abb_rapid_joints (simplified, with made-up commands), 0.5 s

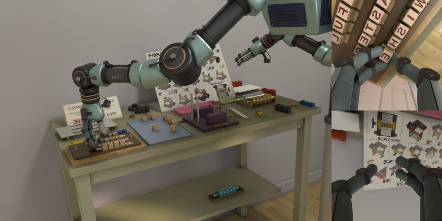R joints -25 2 140 0 -61 -87, 454 -242 205, 82 -1 -58, 2 100 1, 29, tips 0 -24 146, 12 22 147, -12 22 147. L joints 25 39 58 38 -86 -11, 508 553 53, 6 -3 -100, -99 -15 -5, 6, tips 0 13 144, 12 -14 147, -12 -6 144. Torso joints 837. Base. Camera -429 1104 479, 69 -65 -30, -70 -71 -7
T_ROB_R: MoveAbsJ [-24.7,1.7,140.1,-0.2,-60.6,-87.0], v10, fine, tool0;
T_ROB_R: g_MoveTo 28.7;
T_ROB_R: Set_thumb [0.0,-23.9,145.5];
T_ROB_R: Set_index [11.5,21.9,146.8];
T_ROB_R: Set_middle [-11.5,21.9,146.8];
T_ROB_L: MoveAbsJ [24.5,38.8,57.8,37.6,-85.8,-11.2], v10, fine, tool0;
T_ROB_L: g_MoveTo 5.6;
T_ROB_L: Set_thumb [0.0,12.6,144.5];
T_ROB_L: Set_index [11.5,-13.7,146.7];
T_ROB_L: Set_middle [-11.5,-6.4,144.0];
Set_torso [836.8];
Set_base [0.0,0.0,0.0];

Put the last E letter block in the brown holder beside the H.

T_ROB_R: g_MoveTo 28.8;
T_ROB_R: Set_thumb [0.0,-23.7,145.8];
T_ROB_R: Set_index [11.5,22.2,146.9];
T_ROB_R: Set_middle [-11.5,22.2,146.9];
T_ROB_L: MoveAbsJ [25.0,37.8,55.3,36.7,-83.8,-12.3], v30, fine, tool0;
T_ROB_L: g_MoveTo 0.0;
T_ROB_L: Set_thumb [0.0,7.6,142.6];
T_ROB_L: Set_index [11.5,-5.3,143.6];
T_ROB_L: Set_middle [-11.5,-5.8,143.7];
Set_base [0.2,0.0,0.0];
